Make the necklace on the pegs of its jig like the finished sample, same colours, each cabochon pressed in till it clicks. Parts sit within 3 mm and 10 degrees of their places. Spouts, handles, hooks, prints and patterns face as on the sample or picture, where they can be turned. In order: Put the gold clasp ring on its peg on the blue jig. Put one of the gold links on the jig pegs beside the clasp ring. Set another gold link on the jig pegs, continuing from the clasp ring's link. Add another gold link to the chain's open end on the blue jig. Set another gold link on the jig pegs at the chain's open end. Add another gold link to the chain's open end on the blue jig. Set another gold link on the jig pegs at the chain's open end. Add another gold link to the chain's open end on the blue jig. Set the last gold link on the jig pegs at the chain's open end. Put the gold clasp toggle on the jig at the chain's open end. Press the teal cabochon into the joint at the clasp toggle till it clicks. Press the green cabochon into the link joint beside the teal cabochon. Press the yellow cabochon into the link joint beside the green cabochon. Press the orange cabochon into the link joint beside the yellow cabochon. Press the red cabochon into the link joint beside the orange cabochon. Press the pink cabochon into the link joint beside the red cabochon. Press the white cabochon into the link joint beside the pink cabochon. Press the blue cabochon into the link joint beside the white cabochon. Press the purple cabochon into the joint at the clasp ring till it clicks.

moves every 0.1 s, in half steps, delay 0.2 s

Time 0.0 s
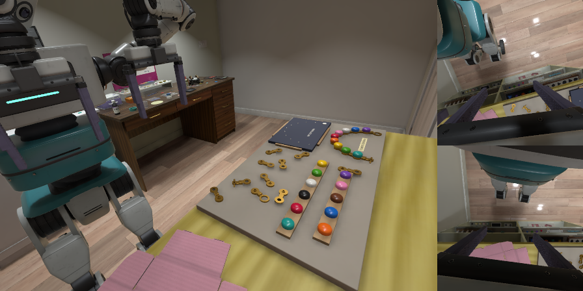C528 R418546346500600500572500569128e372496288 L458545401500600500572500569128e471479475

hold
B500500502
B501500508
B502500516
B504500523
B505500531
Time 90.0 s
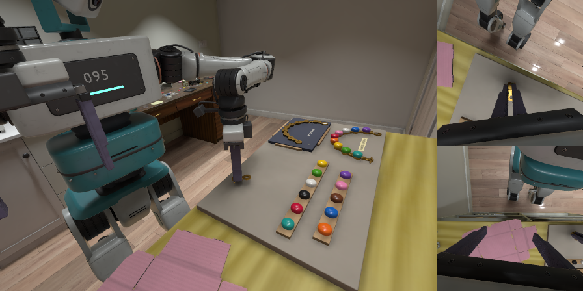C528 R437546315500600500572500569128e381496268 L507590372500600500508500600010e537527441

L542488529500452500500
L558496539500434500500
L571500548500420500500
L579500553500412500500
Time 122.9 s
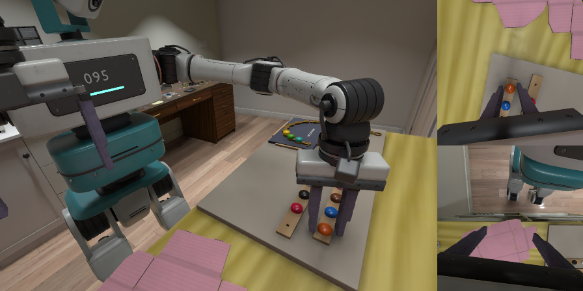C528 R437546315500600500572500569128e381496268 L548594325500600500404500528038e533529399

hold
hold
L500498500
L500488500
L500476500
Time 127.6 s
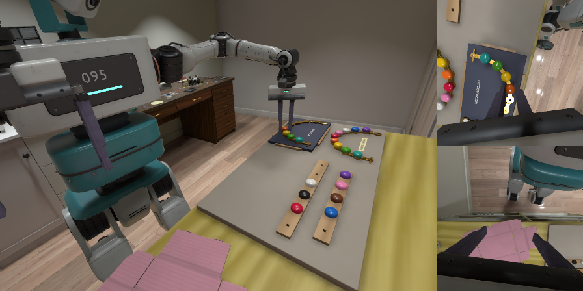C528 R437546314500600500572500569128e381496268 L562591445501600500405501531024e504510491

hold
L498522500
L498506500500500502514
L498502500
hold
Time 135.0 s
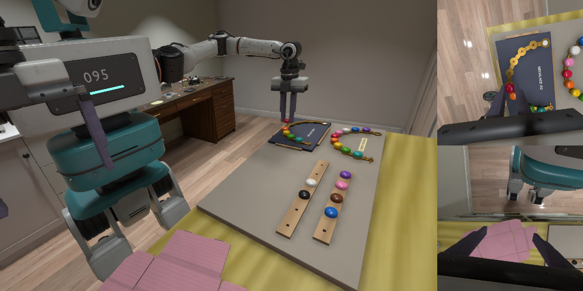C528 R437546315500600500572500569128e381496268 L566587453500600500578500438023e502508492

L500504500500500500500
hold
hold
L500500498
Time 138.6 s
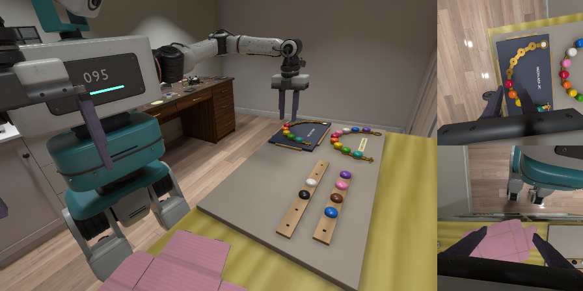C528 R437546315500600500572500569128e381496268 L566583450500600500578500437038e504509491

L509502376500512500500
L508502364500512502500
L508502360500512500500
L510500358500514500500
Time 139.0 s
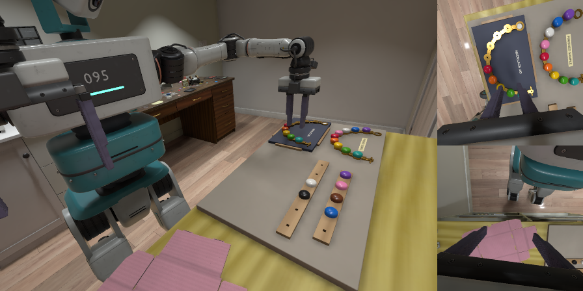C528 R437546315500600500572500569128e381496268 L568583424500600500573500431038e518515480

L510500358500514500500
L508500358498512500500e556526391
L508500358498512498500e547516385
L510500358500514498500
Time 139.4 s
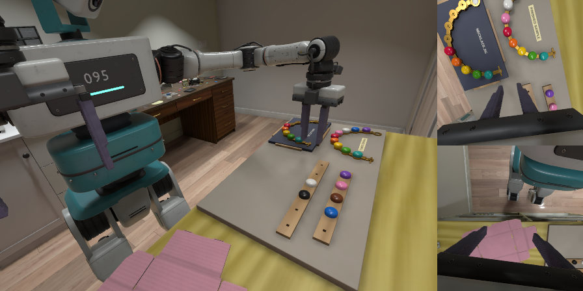C528 R438546315500600500572500569128e381496268 L570583393499600500565501424038e533523457

L508506366500514500500
L507510380498512500500
L505516414498508498500
L503520450
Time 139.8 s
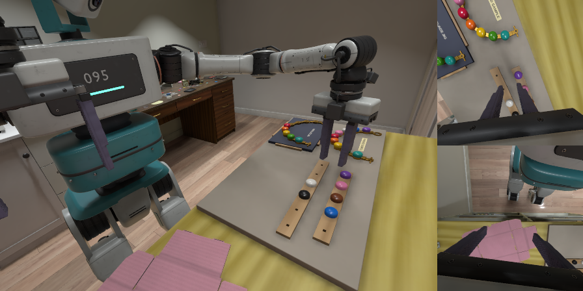C528 R437546315500600500572500569128e381496268 L572584364499600501558501418038e539526430

L503516478498502498500
L502512494
hold
hold
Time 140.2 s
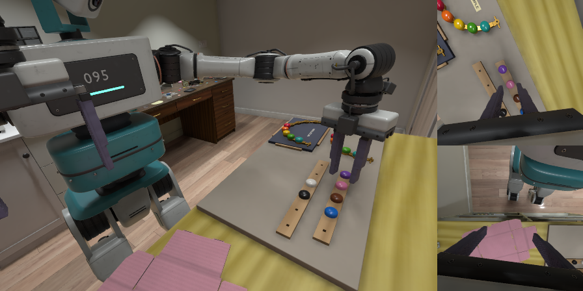C528 R437546315500600500572500569128e381496268 L572587357500600500556500417038e539527423

hold
L502512500
L504522500
L504528500
L502526500
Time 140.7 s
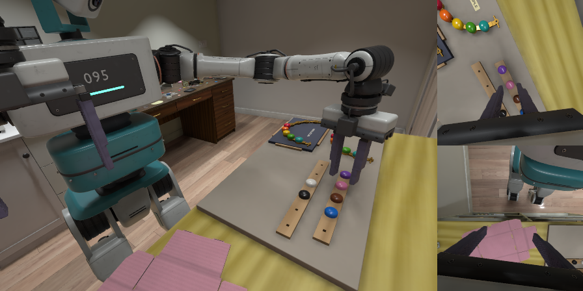C528 R437546315500600500572500569128e381496268 L573589357500600500556500417038e539528423

L500520500
L500514500500500500462
hold
hold
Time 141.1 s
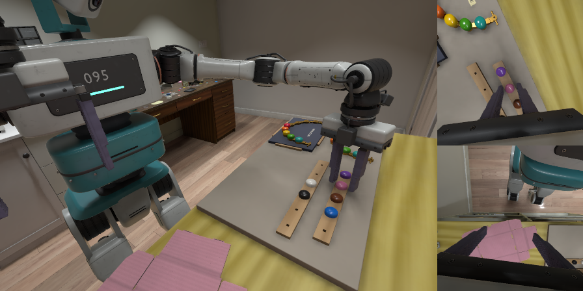C528 R437546315500600500572500569128e381496268 L573594357500600500556500417038e538530423

L500500500
L500498500
L500488500
L500476500
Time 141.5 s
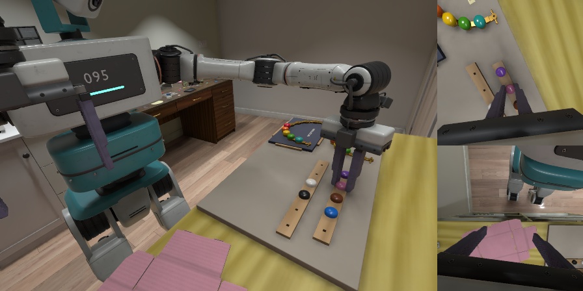C528 R437546315500600500572500569128e381496268 L573595357500600500556500417024e538530423

L500462502
L500456506
L499460518
L500470538
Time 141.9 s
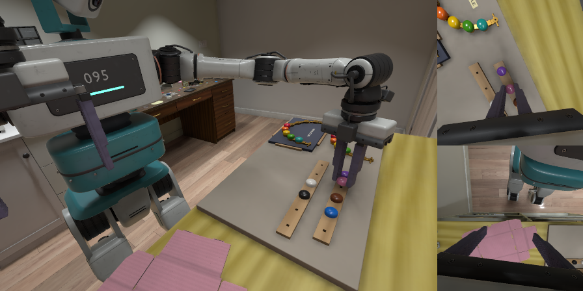C528 R437546315500600500572500569128e381496268 L573588357500600500556500417023e539527424

L500484568
L501496592
L501500612500502502500
L501500624
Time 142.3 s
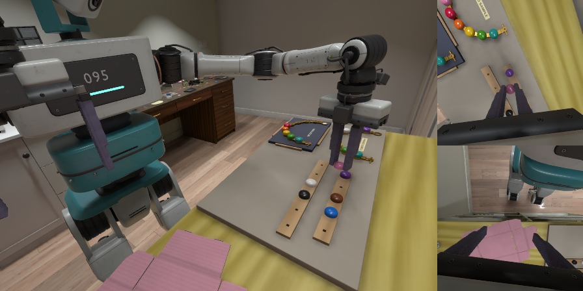C528 R437546315500600500572500569128e381496268 L573583368501600500556500417023e538525438

L498500630
L498500630502502500500
L501500628
L499500628
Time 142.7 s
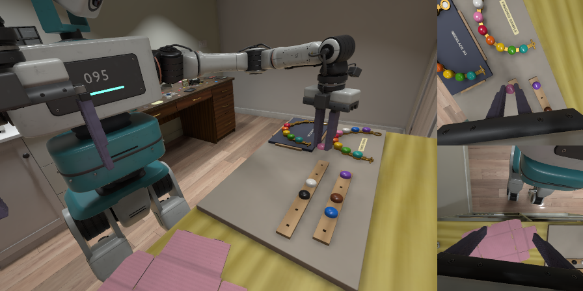C528 R437546315500600500572500569128e381496268 L573583396500600500555499417023e531522462

L498500630500502502500
L500500630
L501500628
L501502626502502500500e443476553
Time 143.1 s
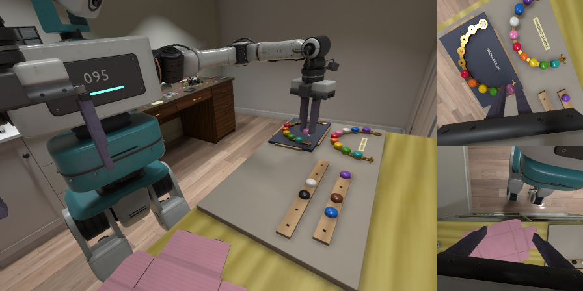C528 R437546315500600500572500569128e381496268 L573583425500600500554500416023e518515480

L499504614
L501508594
L500514566
L502518540
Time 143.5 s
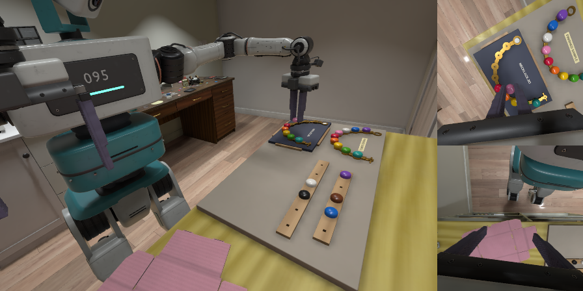C528 R437546315500600500572500569128e381496268 L573583451500600500553500415023e507510489

L501520520
L500516506
L500508500
L500504498
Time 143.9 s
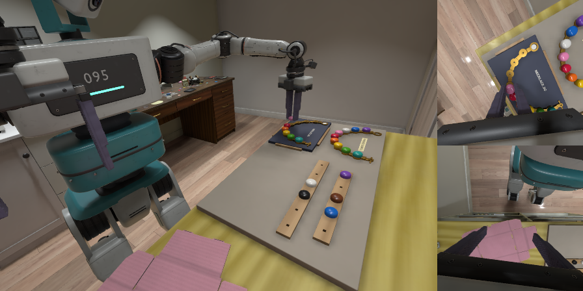C528 R437546315500600500572500569128e381496268 L573587459500600500553500415023e505509490

hold
hold
L500500500
hold
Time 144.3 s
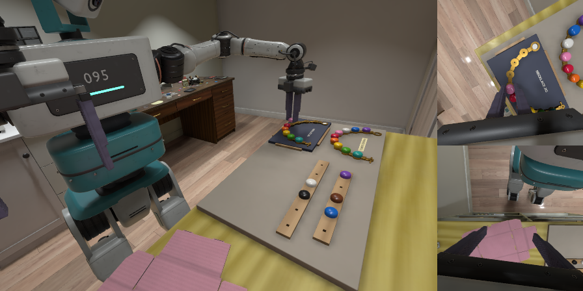C528 R437546315500600500572500569128e381496268 L573588459500600500553500415023e506509490

hold
L502506502
L504512504
L502512502
L500508500
L500508500
L500510500
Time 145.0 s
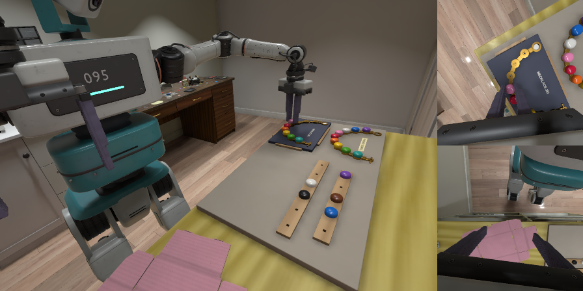C528 R437546315500600500572500569128e381496268 L573590459500600500553500415023e506509490

L500516500
L500524502
L500534502
L500540502
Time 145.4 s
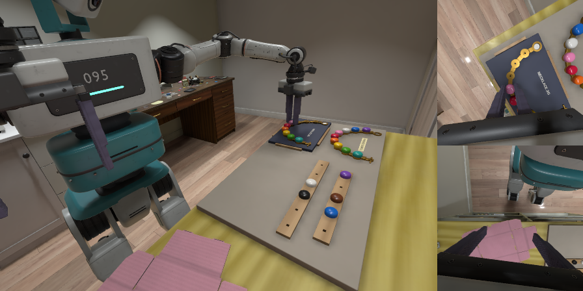C528 R437546315500600500572500569128e381496268 L573591459500600500553500415023e506509490

L500542502500502502500
hold
hold
L500522500
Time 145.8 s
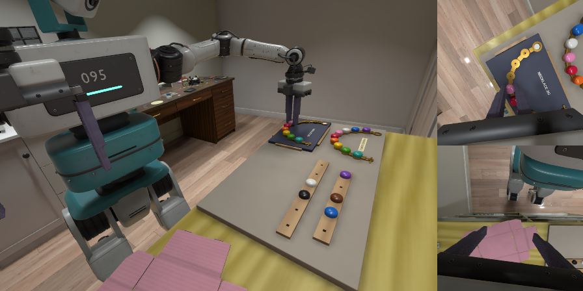C528 R437546314500600500572500569128e381496268 L573592459501600500553499415023e506509490

L500506500502500502515
L500502500
hold
hold
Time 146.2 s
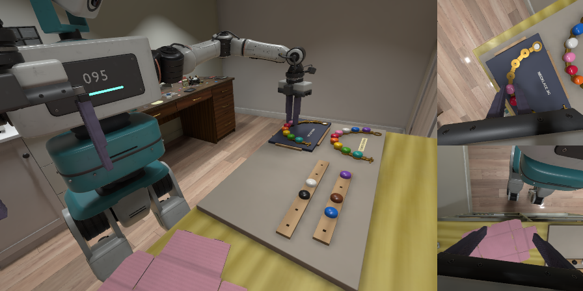C528 R438546315500600500572500569128e381496268 L573592459500600500553500415023e506509490

hold
hold
L500498500
L500490500
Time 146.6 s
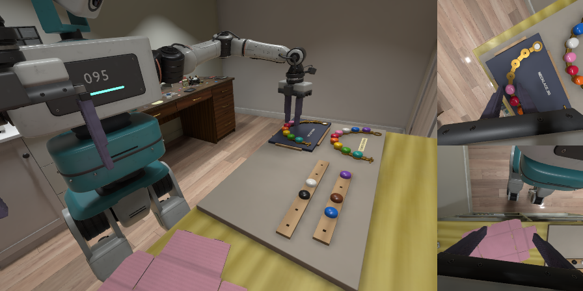C528 R437546315500600500572500569128e381496268 L573592459500600500553500415038e506509490

L500478500
L500468500
L500464498
L499470490500502500500
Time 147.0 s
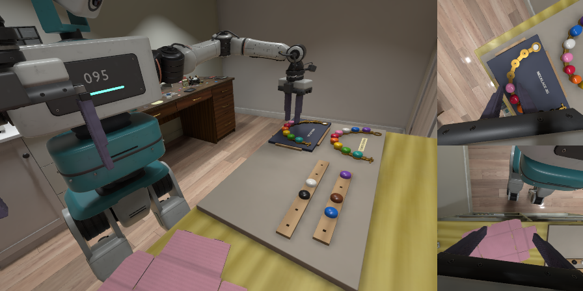C528 R437546315500600500572500569128e381496268 L573588459500600500553500415038e505509490

L495482476e504508498
L489492445500506500500e512514493
L483498415500508502500
L480500393500510502500
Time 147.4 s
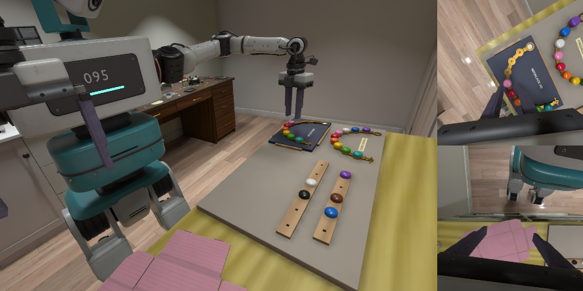C528 R437546315500600500572500569128e381496268 L572583453500600500551500414038e506510490

L479502381500512500500
L477502376498512500500
L475500376498510500500
L475500376500510500500
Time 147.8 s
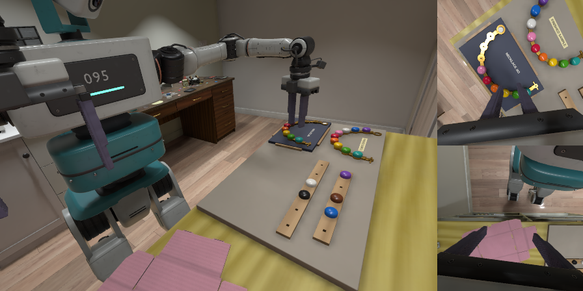C528 R437546315500600500572500569128e381496268 L567583428500600500544500410038e516514482

L477502376500512500500
L477500376498512500500
L477500376498512500500e549524415
L477500376500510500500e546518404
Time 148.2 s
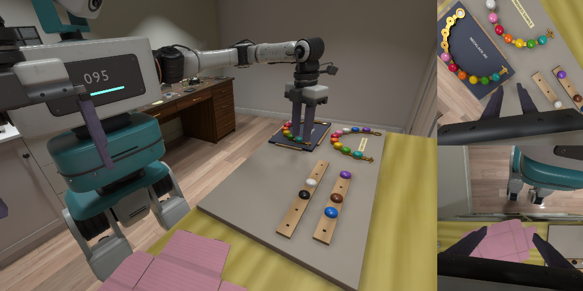C528 R437546315500600500572500569128e381496268 L562583400500600500536500407038e528521467

L477502378500510500500
L479506385500510500500
L480510399498510500500
L486514427498508500500
